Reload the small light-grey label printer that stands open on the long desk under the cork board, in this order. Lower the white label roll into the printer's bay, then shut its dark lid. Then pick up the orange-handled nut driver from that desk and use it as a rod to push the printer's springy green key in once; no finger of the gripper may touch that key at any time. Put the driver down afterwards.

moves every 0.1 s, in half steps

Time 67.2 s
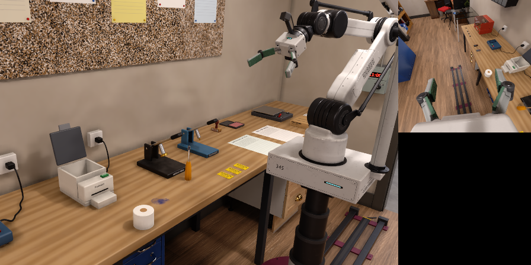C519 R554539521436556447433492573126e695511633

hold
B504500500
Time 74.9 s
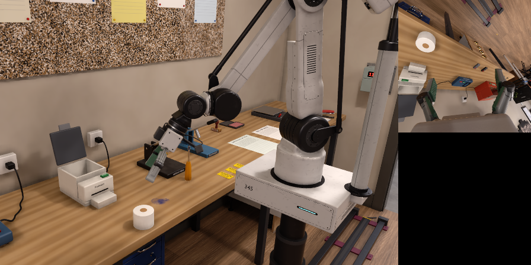C519 R466618494450585482514488402126e579483532

R500528649518506501500
R504524636517506499500
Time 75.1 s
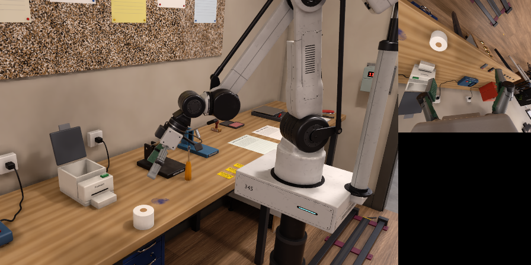C519 R466621506450586487513492401126e579483534

R507520617514506499500
R506516589511504499500
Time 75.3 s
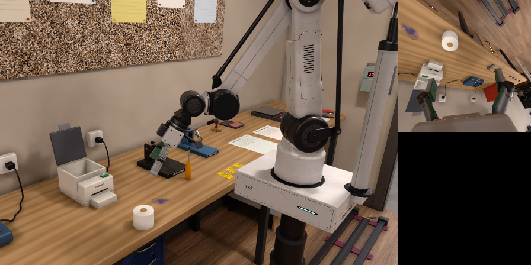C519 R467622516450586491512496401126e578483535

R504510564508504500500
R502506537
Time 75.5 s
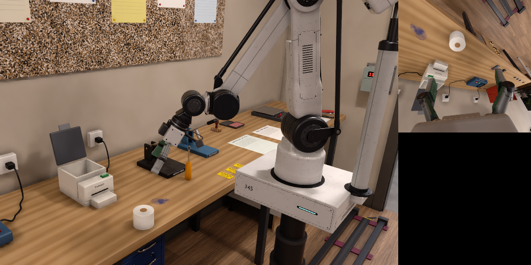C519 R467623522450586493511498401126e578483536

hold
hold
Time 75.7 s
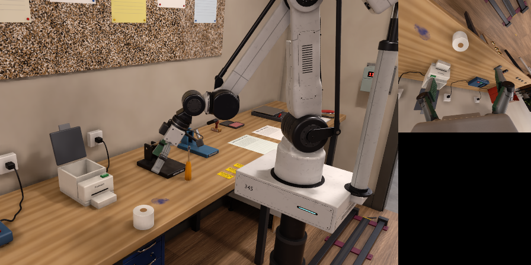C519 R467624524450586494511499401126e578483536

hold
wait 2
R500508500e500508500
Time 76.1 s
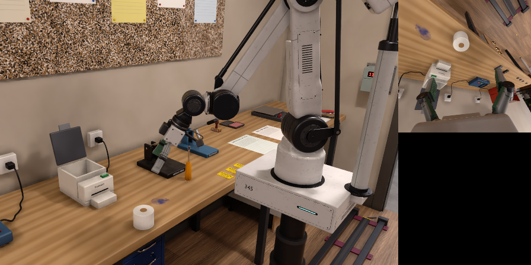C519 R467624524450586495510500401126e578483536

R500520500e500520500
R500536500e500536500
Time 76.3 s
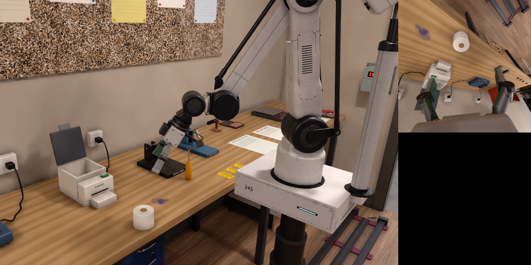C519 R467625524450586495510500401126e578484536

R500552500e494550500
R500568500e486560498
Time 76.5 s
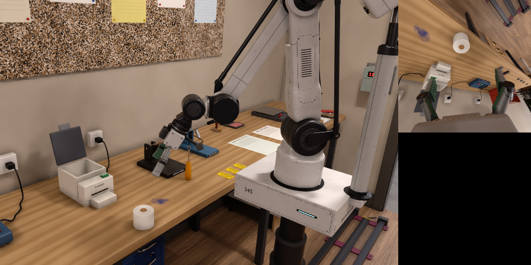C519 R467628524450586495510500401126e577487536

R500570500e486562498
R500566500e490562499
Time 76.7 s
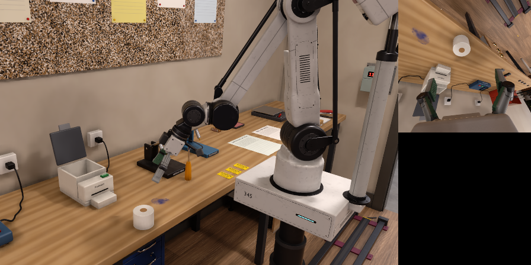C519 R467633524450586495510500401126e576492536

R500564500e496560499
R500558500e500558500
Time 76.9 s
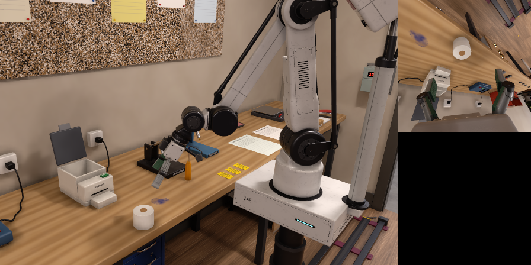C519 R467639524450586495510500401126e576496536

R500556500e500558500
R500556500e503558500
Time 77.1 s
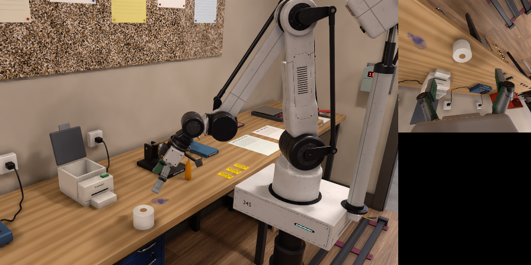C519 R467643524450586495510500401126e576501536

R500558500e503558500
R500558500e499558499
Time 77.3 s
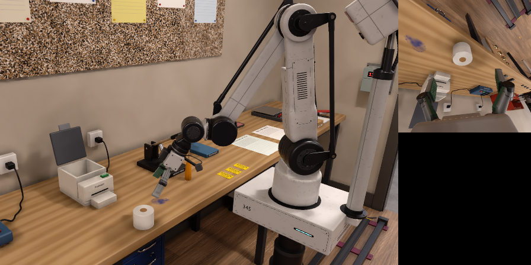C519 R467648524450586495510500401126e576505536

R500558500e500558500
R500552500e507558501
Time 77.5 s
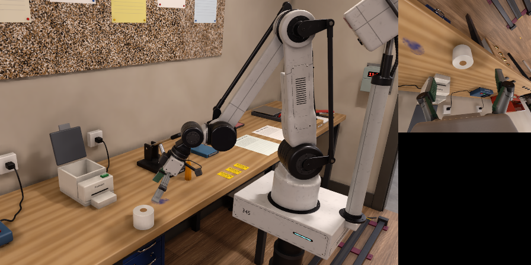C519 R467651524450586495510500401126e576510536

R500542500e517552502
Re516536501
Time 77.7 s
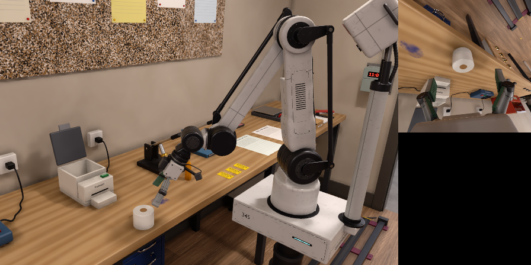C519 R467656524450586495510500401126e577514536

hold
hold
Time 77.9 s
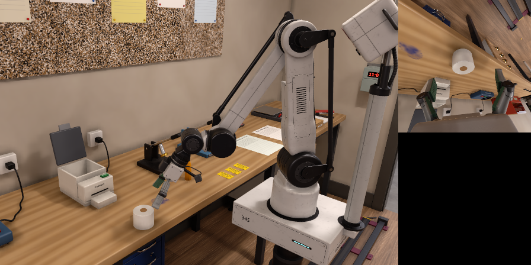C519 R467657524450586495510500401126e578516536

hold
hold
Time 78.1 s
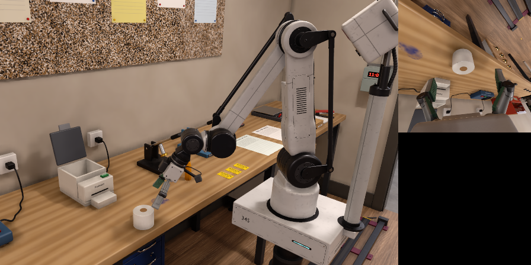C519 R467657524450586495510500401126e578516536

R492512500502500491482
R483522501502500483500
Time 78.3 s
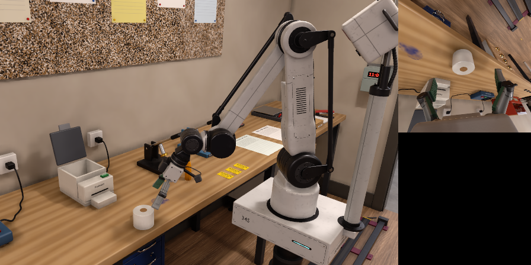C519 R467658524451587495510500401121e578517536

R469538501504500471500
R460548502504502463500
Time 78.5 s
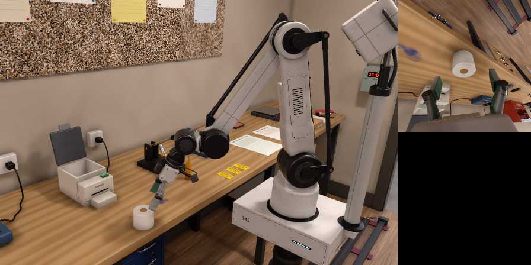C519 R465661524458591496510500401108e573517536

R459554501504502463500
R462556500503502467500
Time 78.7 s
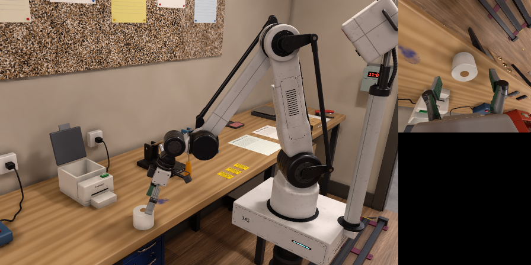C519 R461665524467594497510500400108e565520535

R469560499503500479500
R474564498
